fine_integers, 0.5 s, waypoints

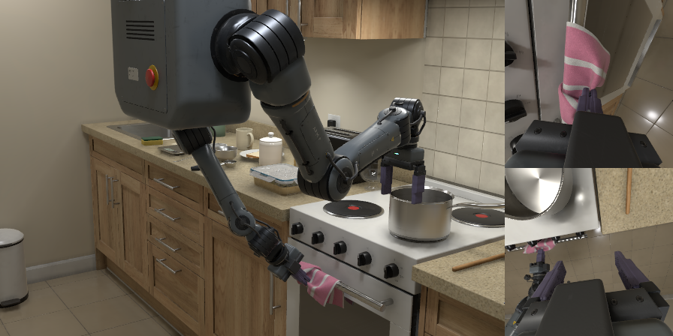R 571 -77 1086, 0 0 -100, 0 -100 0, 94. L 497 215 766, 71 0 -71, -71 0 -71, 2. Base. Camera -598 -1172 1519, 53 81 -23, 84 -55 0
57139,-7743,108560,31412,1,-3,9400,49679,21460,76559,-17627,17593,-7338,230,0,0,0

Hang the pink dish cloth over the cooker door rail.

57147,-7750,108561,31416,5,0,9400,50937,21467,74155,-17634,17594,-7320,0,0,9,0
